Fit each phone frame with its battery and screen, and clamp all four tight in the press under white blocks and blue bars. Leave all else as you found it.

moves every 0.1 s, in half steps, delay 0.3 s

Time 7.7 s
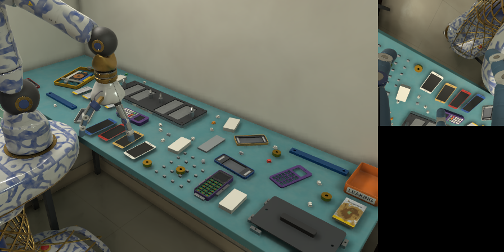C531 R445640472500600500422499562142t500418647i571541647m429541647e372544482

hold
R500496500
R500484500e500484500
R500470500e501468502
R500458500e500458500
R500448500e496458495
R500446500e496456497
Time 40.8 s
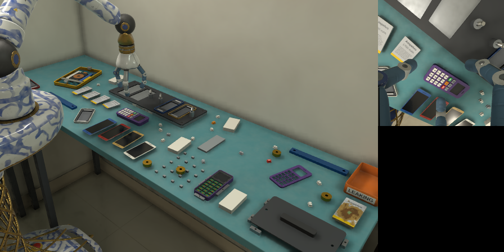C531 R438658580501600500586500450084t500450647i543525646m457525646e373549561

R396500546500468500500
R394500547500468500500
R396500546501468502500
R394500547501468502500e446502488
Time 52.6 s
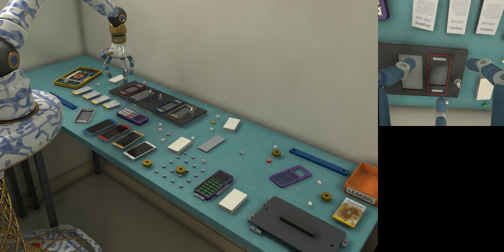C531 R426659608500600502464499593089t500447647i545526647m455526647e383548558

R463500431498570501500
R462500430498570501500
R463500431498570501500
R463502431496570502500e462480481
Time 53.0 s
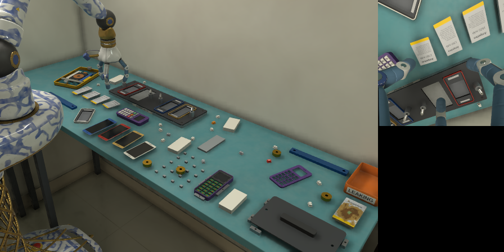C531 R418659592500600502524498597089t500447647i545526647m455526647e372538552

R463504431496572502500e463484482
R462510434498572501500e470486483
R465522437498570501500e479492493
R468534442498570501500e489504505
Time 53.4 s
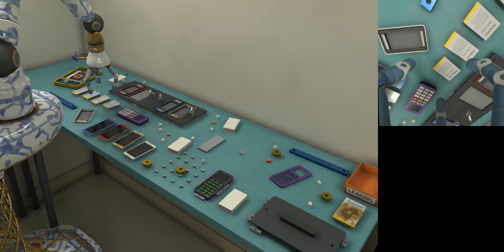C531 R410659577500600501569499572089t500447647i545526647m455526647e365533547

R476550454498572501500e501518521
R482560467501568502500e512530534
R489556481501546502500e521532534
R496544491500522500500e522526527
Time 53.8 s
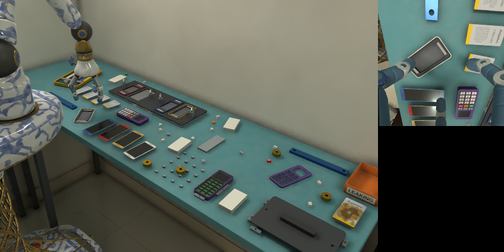C531 R403663565500600500594500533089t500447647i545526647m455526647e362533546

R499524498500508500500e516516515
Re506506504
hold
hold
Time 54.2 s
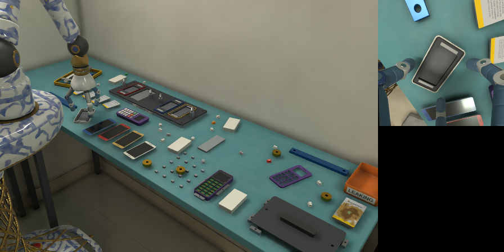C531 R401675560500600500600500498089t500447647i545526647m455526647e366539553

hold
R500500500
R500504500
R501512502
R502518504
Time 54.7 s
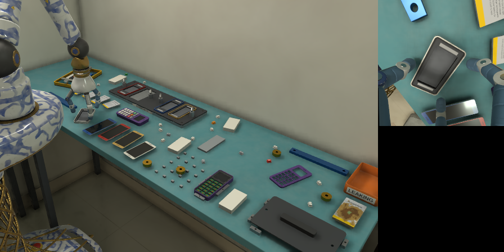C531 R401675561500600500600500497089t500447647i545526647m455526647e366539553

R503516501500498500500
R502512499
R502508499
R501504502
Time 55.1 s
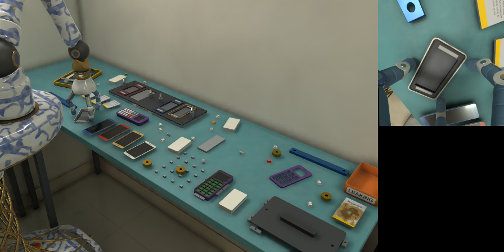C531 R401679561500600500600500498089t500447647i545526647m455526647e368541555

hold
R500502500500500500500
Rt500503500i498498500m503499500
Rt500505500i496497500m505498500
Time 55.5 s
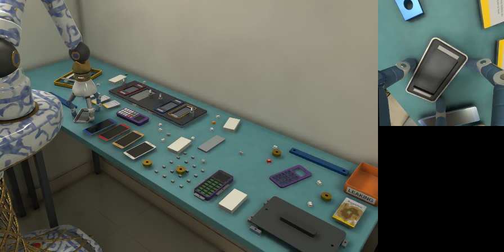C531 R401680561500600500600500498089t500447647i545526646m454526646e369542556

hold
Rt500505500i495498500m505498500
Rt500500499i495498500m505497500
hold
Rt500499500i496497500m500500501
Ri496497500m499500500
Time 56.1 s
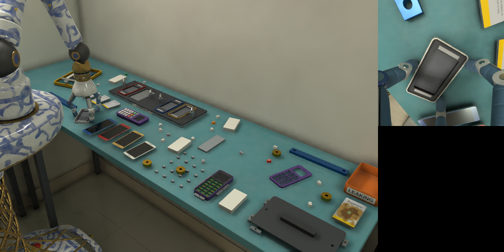C531 R401680561500600500600500498083t500452647i543525646m457525646e369542556

Ri496497500
Ri499499500m501499500
Rt500505500i495497500m506497500
Rt500509499i491494499m511494499
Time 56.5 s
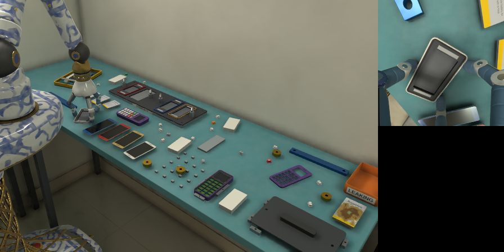C531 R401680561500600500600500498080t500450647i540523646m458524646e369542556

hold
Rt500509499i491493499m508494499
Rt500509499i491493499m506494499
Rm506494499
Ri493494499
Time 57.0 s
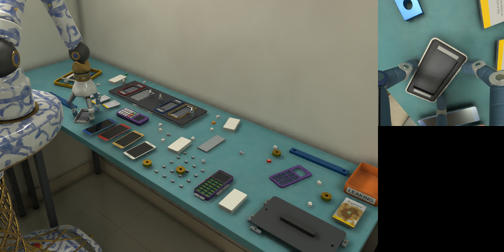C531 R401680561500600500600500498073t500452647i537523646m464523646e369542556

Ri495495499m505495499
Rt500507499m504496499
Ri496496499m503496499
R500496500t500506500i497496500m502496500
R500486500m501497500
R500472500i498496500
R503458501498502501500t500506499
R511436508498510501500
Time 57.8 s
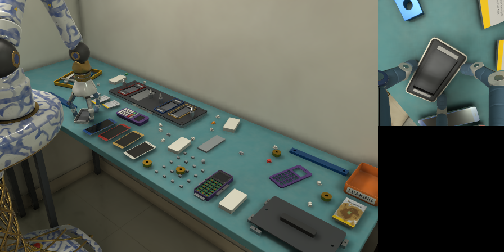C531 R401679561500600500600500498072t500451647i535523646m465523646e368541555

R525418519500518500500
R548426539500524500500
R568446558499528498500t500505500m501497500
R580472570497530499500i498497499e506540544
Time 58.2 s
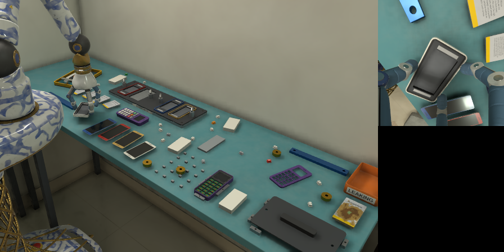C531 R402670562500600500600500496072t500451647i535523647m465523646e363537551

R584488573500530500500e522554554
R587498574502528499500
R588502573502528499500
R588502573502530499500
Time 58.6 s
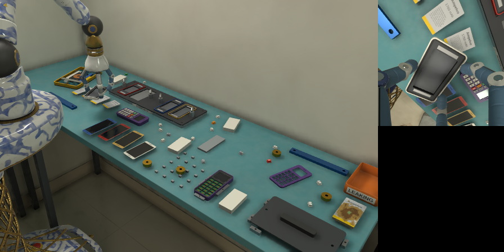C531 R415658573500600499597500476072t500451647i535523647m464523646e361539552

R587502574502530499500
R587508574502530499500
R583518571502528499500
R564540556504524498500e556578524
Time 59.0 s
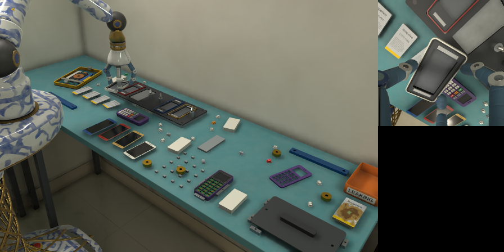C531 R435658590499600499589500453072t500451647i535523646m464523646e373555565

R542560537504518498500
R520558519
R508546507
R501524502
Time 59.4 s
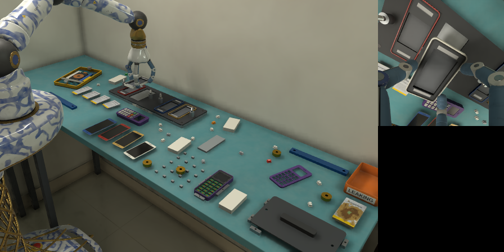C531 R450664603499600499578500438072t500451647i535523646m464523646e385571570

R500508500
R500500500
hold
R500500500
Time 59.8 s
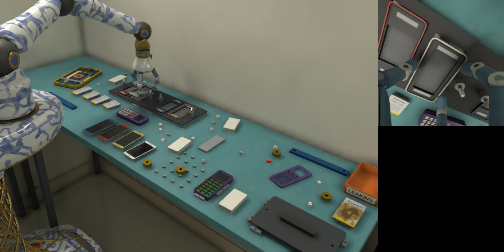C531 R452672605499600499577500436072t500451647i535523646m464523646e387575570

R502504499
R504510500
R503512501501500497500
R500512500
